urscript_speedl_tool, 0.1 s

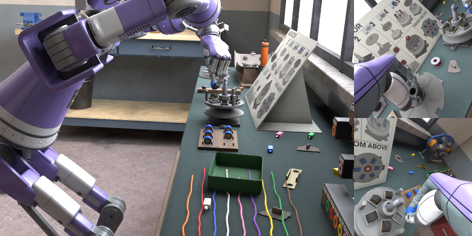R 124 270 1294, -12 99 -6, 44 0 -90, 3, tips 15 33 124, 16 58 126, 7 44 63, -10 42 56. L 146 288 1593, 0 100 0, -83 0 56, 16, tips 15 -30 124, 24 -61 125, 7 -61 125, -10 -43 55. Base. Camera 400, 1 29 96, 100 -2 0

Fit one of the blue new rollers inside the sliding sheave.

speedl(in_tool([0.009, -0.006, 0.041, 0.02, 0.03, 0.03]), a=5) # right
rq_move(255) # right
set_thumb([0.000, 0.000, 0.000]) # right
set_index([0.000, 0.000, 0.000]) # right
set_middle([0.000, 0.000, 0.000]) # right
set_ring([0.000, 0.000, 0.000]) # right
speedl(in_tool([0.000, 0.000, 0.000, 0.00, 0.00, 0.00]), a=5) # left
rq_move(252) # left
set_thumb([0.000, 0.000, 0.000]) # left
set_index([-0.001, -0.010, 0.000]) # left
set_middle([-0.006, 0.012, -0.011]) # left
set_ring([0.000, 0.000, 0.000]) # left
set_base([0.000, 0.000, 0.00])
